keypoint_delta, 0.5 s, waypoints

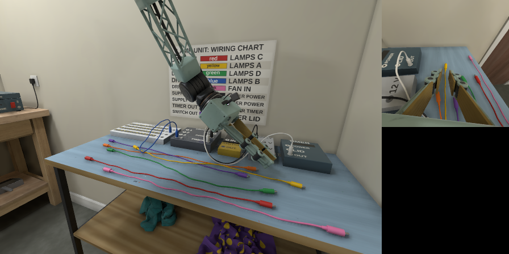R 234 248 494, 65 61 -45, -59 3 -81, 23. Camera 1155, 0 29 96, 100 0 0

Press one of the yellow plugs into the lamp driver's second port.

R500514496501499501503497499
